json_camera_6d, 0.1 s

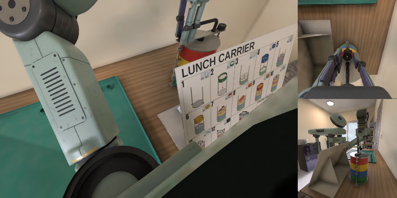R 104 -197 387, -1 58 82, -44 -74 52, 31. Base. Head -33 55. Camera 436, 0 -58 -82
{"arm": {"position": [0.104, -0.197, 0.387], "rotation": [-0.898, 0.356, -0.257, -0.439, -0.735, 0.517], "gripper": 0.031}, "base": [0.000, 0.000, 0.000], "head": [-0.576, 0.958]}

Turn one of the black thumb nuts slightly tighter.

{"arm": {"position": [0.104, -0.197, 0.387], "rotation": [-0.898, 0.358, -0.254, -0.439, -0.740, 0.510], "gripper": 0.017}, "base": [0.000, 0.000, 0.000], "head": [-0.576, 0.958]}
